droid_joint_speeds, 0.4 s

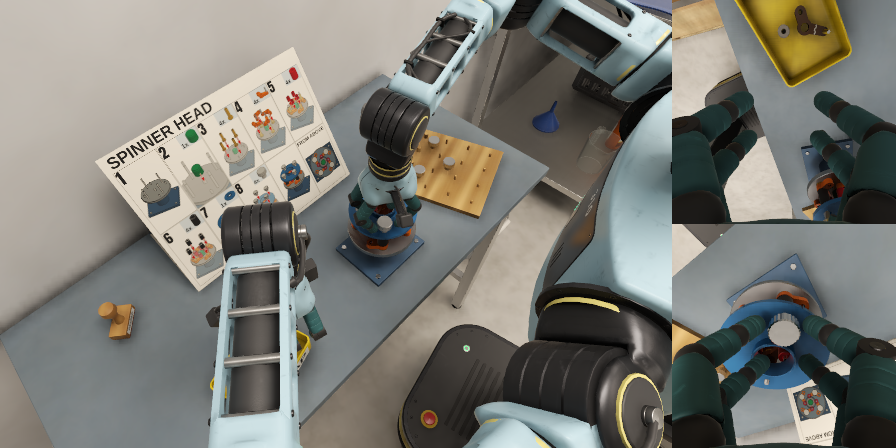R joints 107 8 -99 101 102 -84 42, 376 42 165, 6 -6 -100, 66 75 -1, 28, tips 19 -22 131, 19 22 131, -19 20 131, -19 -20 131. L joints 128 72 -122 125 -79 87 25, 386 275 175, 0 0 -100, 91 -42 0, 46, tips 19 31 131, 19 -31 131, -19 -32 131, -19 31 131. Torso joints 664. Base. Camera 184 406 739, 36 -44 -82, -82 -57 -5

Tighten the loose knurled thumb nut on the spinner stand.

[-0.14, 0.08, 0.12, 0.07, -0.15, 0.07, -2.20, 0.75, 0.000, 0.000, 0.000, 0.000, 0.000, 0.000, 0.000, 0.000, 0.000, 0.000, 0.000, 0.000, 0.00, 0.00, 0.00, 0.00, 0.00, 0.00, 0.00, 0.59, 0.000, 0.000, 0.000, 0.000, 0.000, 0.000, 0.000, 0.000, 0.000, 0.000, 0.000, 0.000, 0.000, 0.000, 0.000, 0.000]
